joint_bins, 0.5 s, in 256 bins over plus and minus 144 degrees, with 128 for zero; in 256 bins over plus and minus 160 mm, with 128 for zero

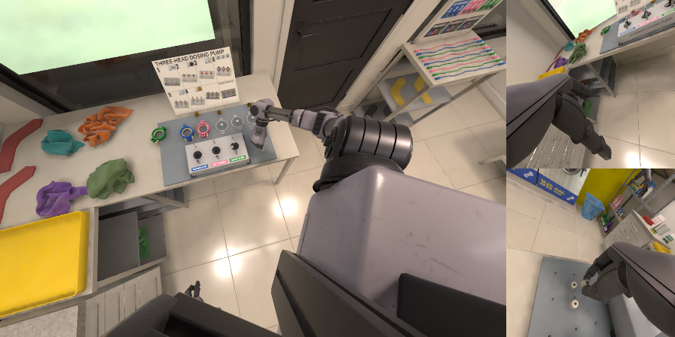R joints -8 42 77 80 -84 -111, 275 -463 868, 0 0 -100, -7 100 0, 1, tips 14 34 125, 21 57 126, 5 45 64, -12 42 57, -28 39 52. L joints -39 2 143 13 -69 -19, 250 240 1022, 0 0 -100, -94 34 0, 96, tips 15 12 123, 26 -105 124, 5 -106 125, -16 -106 122, -40 -102 103. Torso joints 647. Base. Camera 177 -49 1732, 10 -30 -95, -94 -33 0

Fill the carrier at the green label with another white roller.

131 126 134 125 136 151 0 128 128 128 128 128 128 128 128 128 128 128 128 128 128 128 128 128 128 128 128 128 255 128 128 128 128 128 128 128 128 128 128 128 128 128 128 128 128 128 128 128
